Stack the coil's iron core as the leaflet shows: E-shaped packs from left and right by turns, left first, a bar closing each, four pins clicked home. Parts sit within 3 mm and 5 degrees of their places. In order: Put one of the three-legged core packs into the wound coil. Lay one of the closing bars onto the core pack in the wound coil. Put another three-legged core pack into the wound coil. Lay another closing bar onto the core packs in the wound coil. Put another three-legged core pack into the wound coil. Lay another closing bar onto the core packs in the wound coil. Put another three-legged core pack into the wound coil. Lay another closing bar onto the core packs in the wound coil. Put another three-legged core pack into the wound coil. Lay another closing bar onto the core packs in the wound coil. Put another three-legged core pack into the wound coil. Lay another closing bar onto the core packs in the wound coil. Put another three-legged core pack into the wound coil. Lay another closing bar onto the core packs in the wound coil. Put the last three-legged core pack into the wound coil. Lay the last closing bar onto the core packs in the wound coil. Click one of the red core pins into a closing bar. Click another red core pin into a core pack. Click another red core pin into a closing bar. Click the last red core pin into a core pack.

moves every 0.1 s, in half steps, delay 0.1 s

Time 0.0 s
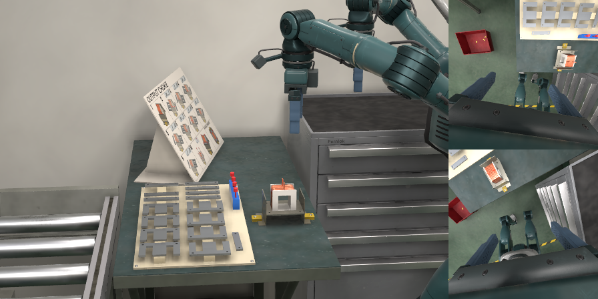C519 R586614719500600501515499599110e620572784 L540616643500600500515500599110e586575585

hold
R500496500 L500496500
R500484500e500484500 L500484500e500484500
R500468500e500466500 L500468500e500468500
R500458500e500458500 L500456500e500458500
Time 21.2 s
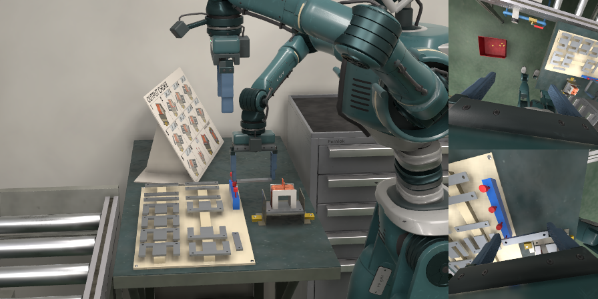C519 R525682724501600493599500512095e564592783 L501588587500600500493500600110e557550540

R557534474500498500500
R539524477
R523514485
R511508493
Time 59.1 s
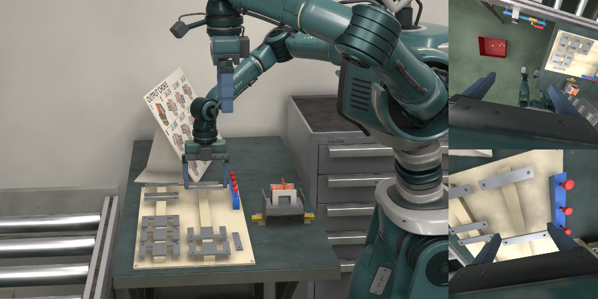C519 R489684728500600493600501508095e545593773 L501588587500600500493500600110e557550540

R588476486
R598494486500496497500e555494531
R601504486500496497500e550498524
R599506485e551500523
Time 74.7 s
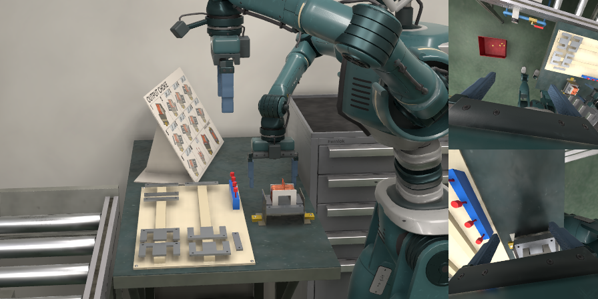C519 R529681723500600495600500507104e566594783 L501588587499600500493500600110e557550540

R405492555508500499500e465490490
R403496551507500501500e454488484
R403496551506498502500e455492482
R405494552507498501500e461500482
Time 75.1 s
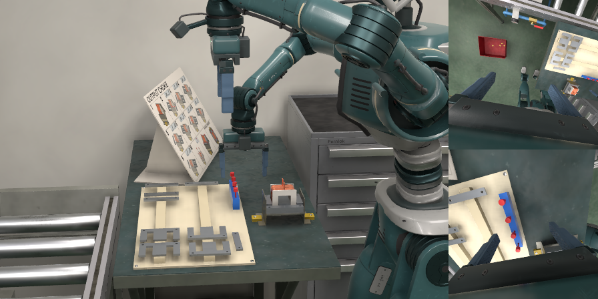C519 R508680734500600500600500508104e557592780 L501589587499600500493500600110e557550540

R406496553507500501500e458504479
R412506552507500501500e452502474
R431524547506500502500
R453536537506500502500
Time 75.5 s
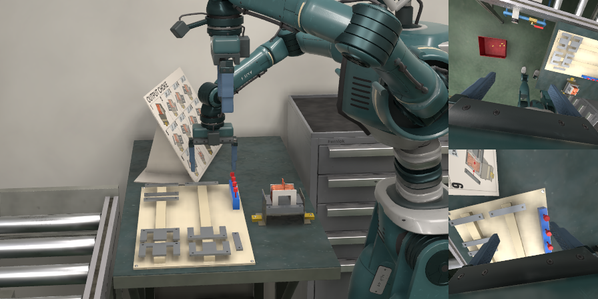C519 R488680746500600505600500508104e547593774 L501589587500600500493500600110e557550539

R477536522
R492528509
R499516504
hold
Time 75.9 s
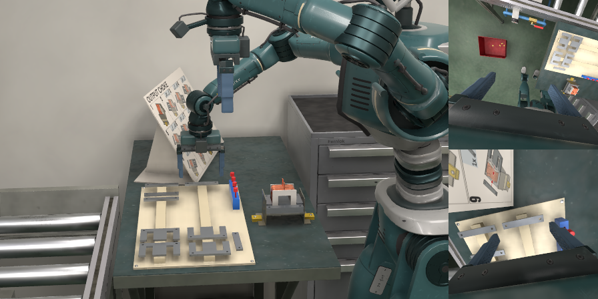C519 R483687750500600507600500508104e544595772 L501588587499600500493500600110e557550540

R500500500
hold
hold
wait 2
R501514498
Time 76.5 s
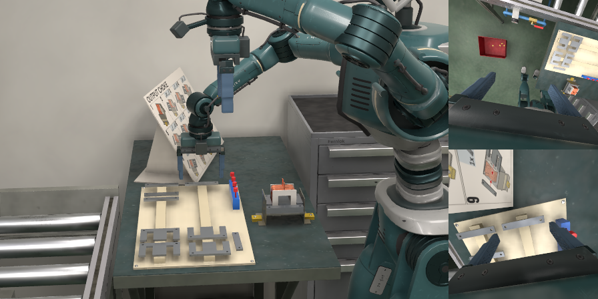C519 R483687750499600507600500508104e544595772 L501588587499600500493500600110e557550540

R503528497500502500500
R501530498
R500522500
R500514500
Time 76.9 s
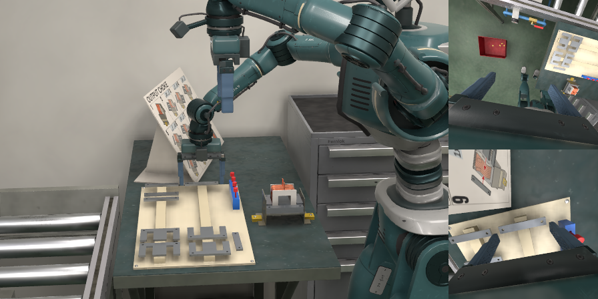C519 R483693750500600507600500507104e542598771 L501588587499600500493500600110e557550540

hold
hold
R500500500500500500460
R500500500500500500460
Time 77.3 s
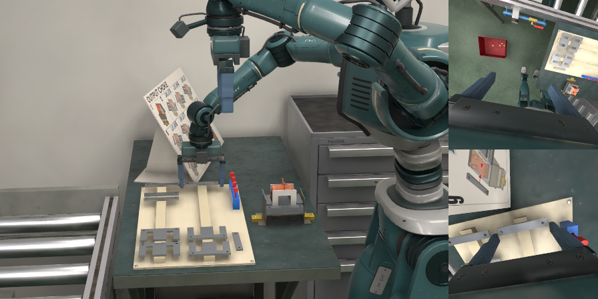C519 R483694750500600507600500507099e542598771 L501588587499600500493500600110e557550540

R500500500500500500460
R500500500500500500490
R501498498500500500490
R502490494500500500490
R506480487
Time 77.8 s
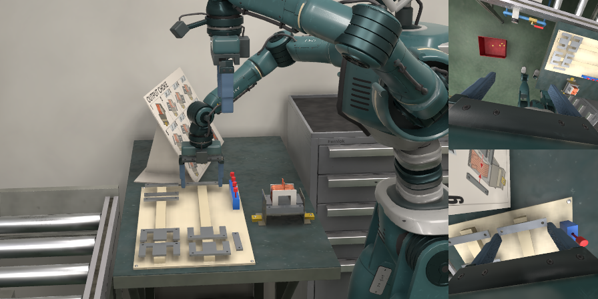C519 R484693749500600507600500507095e543598771 L501588587499600500493500600110e557550540

R511470468
R517464447
R523460429
R528460417e489482494
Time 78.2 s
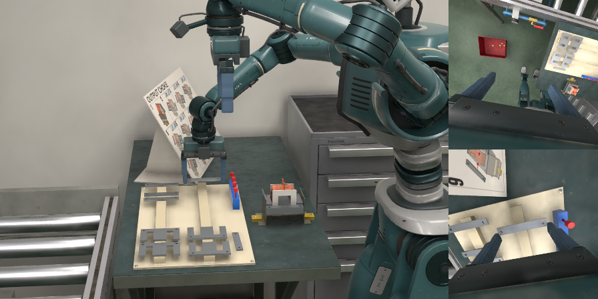C519 R487686741499600507600500507095e543595772 L501588587500600500493500600110e557550540

R529458410500502500500e482482488
R533462408e478484485
R544472413498504499500 Le502496501
R558480415
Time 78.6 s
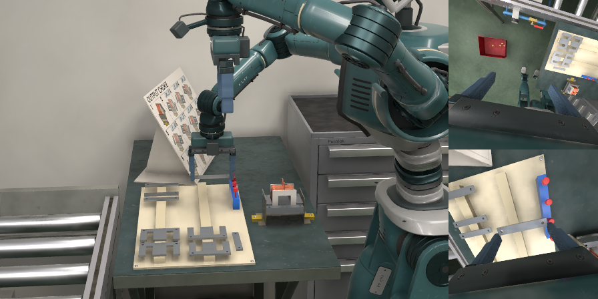C519 R494678721499600507600500506095e539591769 L501589587500600500493500600110e557550540

R565484419500504500500
R568486421
R568486421498502499500
R570488423
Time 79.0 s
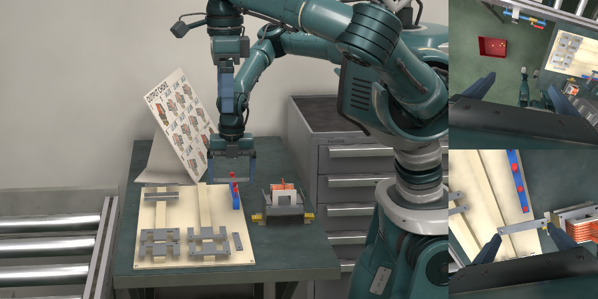C519 R508674703499600507600500504095e533592764 L501588587500600500493500600110e557550540

R573496425
R575504429500502500500
R579520440
R575536455500502500500
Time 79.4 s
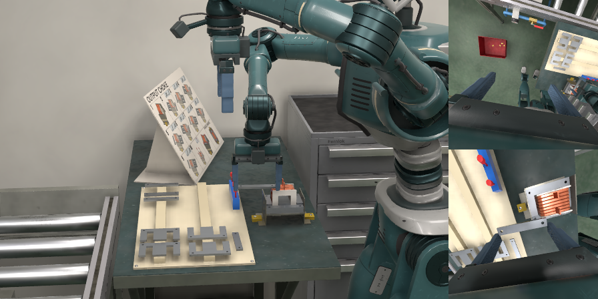C519 R525674687499600507600500503095e525596753 L501588587500600500493500600110e557550540

R563546479
R548546498500502497500
R533536506
R520522511500500500500
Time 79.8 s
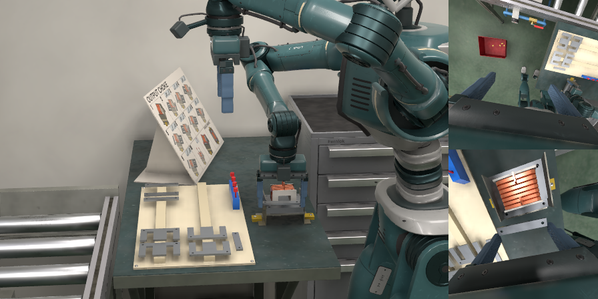C519 R538684683501600507600499501095e524605749 L501588587499600500493500600110e557550540

R508510506
R503502503
hold
hold
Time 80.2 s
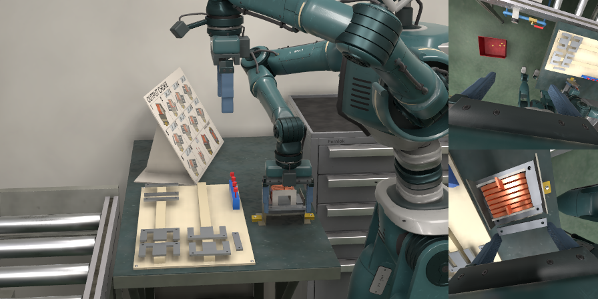C519 R540685684500600507600500501095e524605750 L501588587499600500493500600110e557550540

R498500506
R497502513
R496502512
R494500508
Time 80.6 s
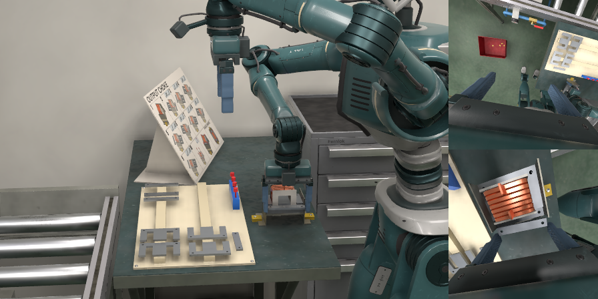C519 R539686686500600507600500501095e526605752 L501588587499600500493500600110e557550540

R497500507500498500500
R498500509499494502500
R500500510499492502500
R501500508500492500500
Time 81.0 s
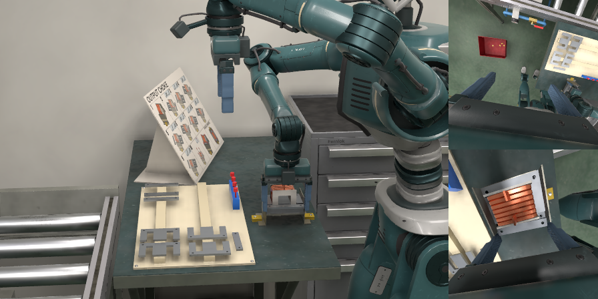C519 R539686688500600506600500505095e527604754 L501588587499600500493500600110e557550540

R501500506
R500502503500498500510
R500502500500500500506
R500500500
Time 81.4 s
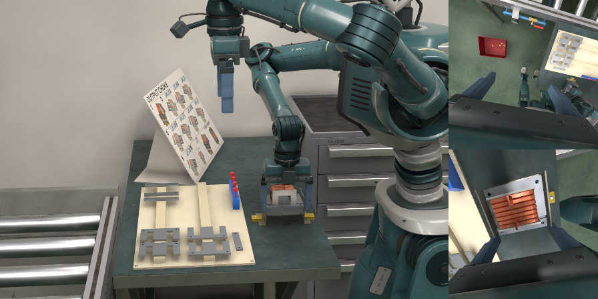C519 R539686689500600506600500507101e527604755 L501588587499600500493500600110e557550540

Re497494497
R501500498
R502500494
R500500490
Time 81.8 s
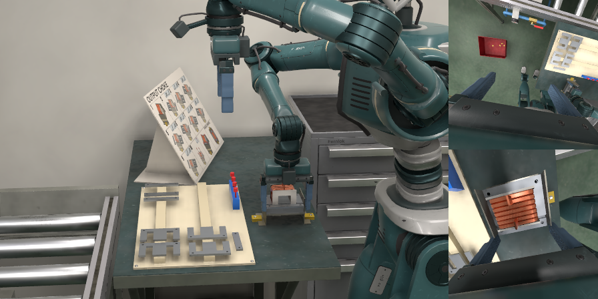C519 R539686688500600506600500507101e527603754 L501588587499600500493500600110e557550540

R499502492
R501504496
hold
hold
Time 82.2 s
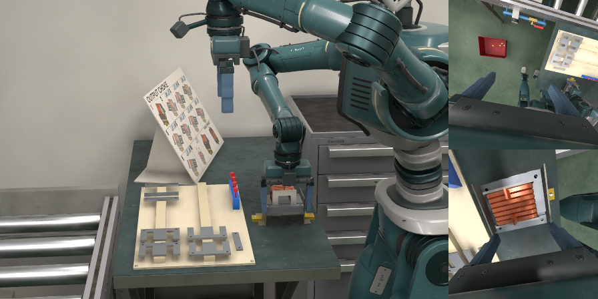C519 R539687687500600506600500507101e526604753 L501588587499600500493500600110e557550540

R500500500500500500490
hold
hold
hold
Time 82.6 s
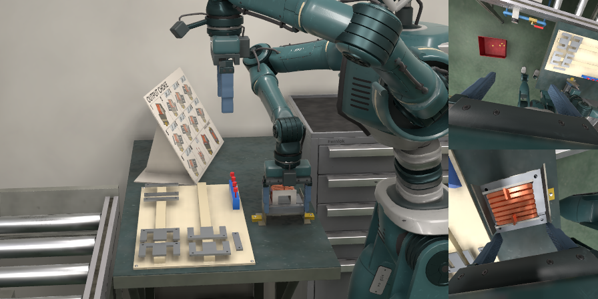C519 R539687687500600506600500507091e526604753 L501588587499600500493500600110e557550540

hold
R501500506
R500500510
R500500510
R499500507
R499500504
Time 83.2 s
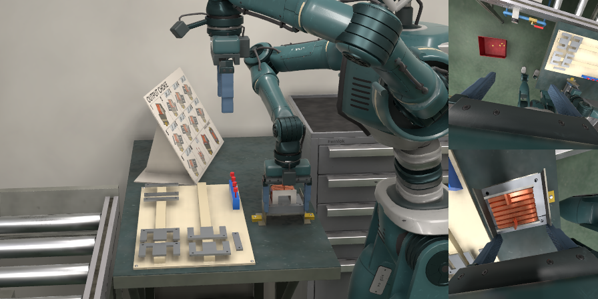C519 R539687689500600506600500507091e527604755 L501588587499600500493500600110e557550540

hold
hold
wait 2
R496496492
R491492480503500500513
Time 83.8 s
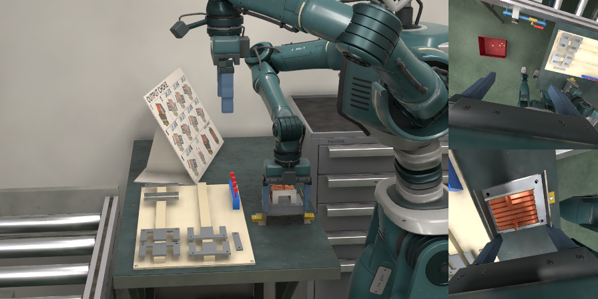C519 R539686688500600506600500507091e527604754 L501588587499600500493500600110e557550540

R476488466
R458486459
R440486457
R424488457
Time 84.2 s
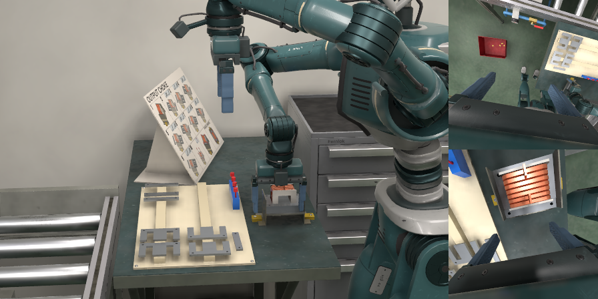C519 R530683680500600507600499507104e522602746 L501588587499600500493500600110e557550540

R416490458e477486461
R413492461499498502500e478484460
R412494463
R411496464
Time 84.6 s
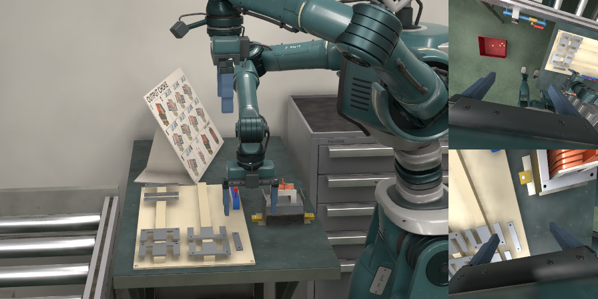C519 R511682671500600507600500508104e517600737 L501588587499600500493500600110e557550540

R414500467
R420506469
R435516476
R451524484
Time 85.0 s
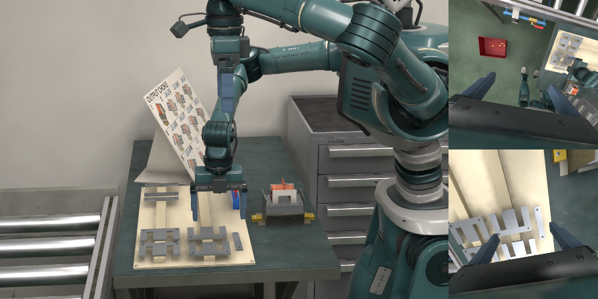C519 R494683664500600507600499508104e514601728 L501588587499600500493500600110e557550540

R472524490
R488520496
R496512499
hold
